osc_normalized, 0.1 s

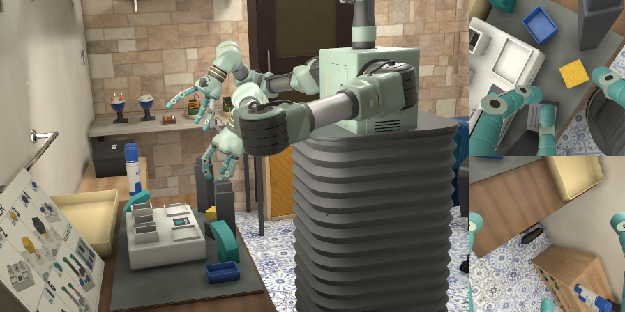R 480 -324 1047, 59 6 -81, 48 -83 29, 142, tips 0 -82 147, 71 41 147, -71 41 147. L 455 -1 935, 41 -24 -88, -51 -86 0, 43, tips 0 62 147, 12 -7 147, -12 -7 147. Base. Camera 616 1320 1334, -16 -96 -25, -98 18 -5

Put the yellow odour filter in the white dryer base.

[0.000, 0.000, 0.000, 0.000, 0.000, 0.000, -1.00, 0.000, 0.000, 0.000, 0.000, 0.000, 0.000, 0.000, 0.000, 0.000, 0.003, -0.017, -0.105, 0.008, 0.028, -0.006, 0.39, 0.000, 0.000, 0.000, 0.000, 0.000, 0.000, 0.000, 0.000, 0.000, 0.000, 0.000, 0.000]
